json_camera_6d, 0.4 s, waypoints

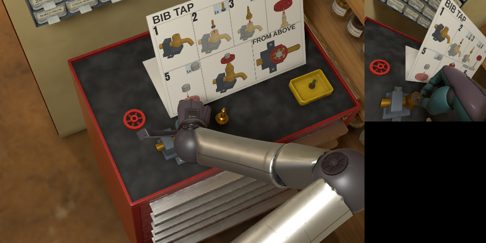R 7 12 1322, -3 36 93, 6 -93 36, 0, tips 15 37 125, 16 55 126, 7 45 63, -10 43 56, -22 42 51. Base. Camera 1300, 4 -43 -90
{"arm": {"position": [0.007, 0.012, 1.322], "rotation": [-0.997, -0.071, -0.007, 0.064, -0.931, 0.359], "gripper": 0.000, "thumb": [0.015, 0.037, 0.125], "index": [0.016, 0.055, 0.126], "middle": [0.007, 0.045, 0.063], "ring": [-0.010, 0.043, 0.056], "little": [-0.022, 0.042, 0.051]}, "base": [0.000, 0.000, 0.000]}

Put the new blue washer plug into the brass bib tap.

{"arm": {"position": [0.007, 0.017, 1.331], "rotation": [-0.998, -0.067, -0.008, 0.060, -0.931, 0.360], "gripper": 0.000, "thumb": [0.015, 0.038, 0.124], "index": [0.017, 0.053, 0.126], "middle": [0.007, 0.045, 0.063], "ring": [-0.010, 0.044, 0.056], "little": [-0.021, 0.041, 0.052]}, "base": [0.000, 0.000, 0.000]}
